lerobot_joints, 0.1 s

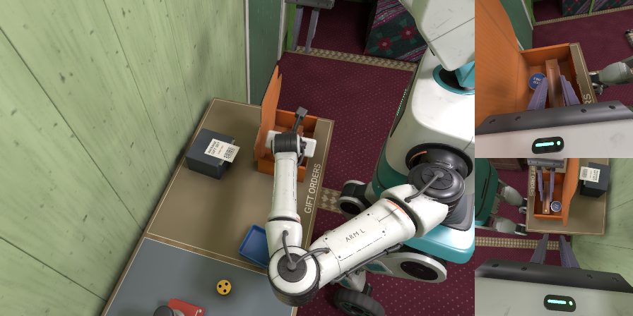R joints 105 39 -75 88 -64 101 -38, 458 -132 246, -5 34 -94, 99 10 -2, 28. L joints 79 59 -88 128 -88 46 -15, 383 52 51, 12 -67 -73, -98 -18 0, 33. Torso joints 262. Base. Camera 210 677 842, 31 -50 -81, -88 -47 -4
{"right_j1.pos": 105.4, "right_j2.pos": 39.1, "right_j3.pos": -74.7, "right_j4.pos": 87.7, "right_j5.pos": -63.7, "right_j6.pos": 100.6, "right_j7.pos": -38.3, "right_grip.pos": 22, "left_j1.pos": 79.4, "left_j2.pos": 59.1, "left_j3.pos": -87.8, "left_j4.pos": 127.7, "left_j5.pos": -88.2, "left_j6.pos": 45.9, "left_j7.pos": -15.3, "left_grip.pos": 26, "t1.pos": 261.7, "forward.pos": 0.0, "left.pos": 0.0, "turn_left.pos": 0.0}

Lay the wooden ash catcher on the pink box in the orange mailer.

{"right_j1.pos": 105.4, "right_j2.pos": 39.1, "right_j3.pos": -74.7, "right_j4.pos": 87.7, "right_j5.pos": -63.7, "right_j6.pos": 100.6, "right_j7.pos": -38.3, "right_grip.pos": 22, "left_j1.pos": 77.6, "left_j2.pos": 59.0, "left_j3.pos": -88.6, "left_j4.pos": 127.2, "left_j5.pos": -89.8, "left_j6.pos": 44.5, "left_j7.pos": -16.0, "left_grip.pos": 21, "t1.pos": 261.8, "forward.pos": 0.0, "left.pos": 0.0, "turn_left.pos": 0.0}
